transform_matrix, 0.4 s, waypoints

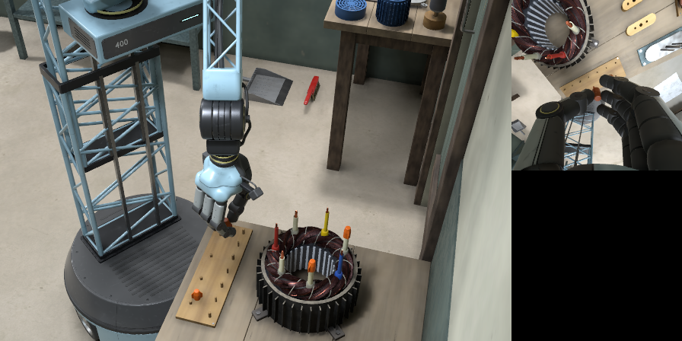R 668 -105 1073, 1 0 -100, 8 -100 0, 10, tips 0 -16 175, 30 13 177, 0 17 179, -30 12 177. Base. Camera 1484 -677 2140, -57 46 -68, 62 78 1
matrix: 0.997 0.078 0.008 0.668 0.078 -0.997 -0.002 -0.105 0.008 0.003 -1.000 1.073; gripper: 0.010; thumb: 0.000 -0.016 0.175; index: 0.030 0.013 0.177; middle: 0.000 0.017 0.179; ring: -0.030 0.012 0.177
base: 0.000 0.000 0.000

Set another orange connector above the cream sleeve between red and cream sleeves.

matrix: 0.778 0.628 0.004 0.743 0.628 -0.778 -0.008 -0.060 -0.001 0.009 -1.000 1.085; gripper: 0.000; thumb: 0.000 -0.011 0.173; middle: 0.000 0.008 0.176; ring: -0.030 0.011 0.177
